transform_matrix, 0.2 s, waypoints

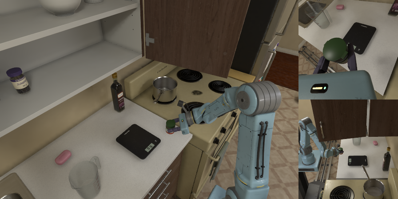R 480 -117 1113, 74 56 -37, 61 -79 0, 42. Camera 142 453 1809, 49 -60 -64, -78 -63 -1
matrix: 0.294 0.607 0.738 0.480 0.225 -0.795 0.564 -0.117 0.929 0.001 -0.371 1.113; gripper: 0.042

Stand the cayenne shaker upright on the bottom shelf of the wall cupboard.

matrix: 0.298 0.607 0.737 0.480 0.235 -0.795 0.560 -0.117 0.925 0.006 -0.379 1.133; gripper: 0.028
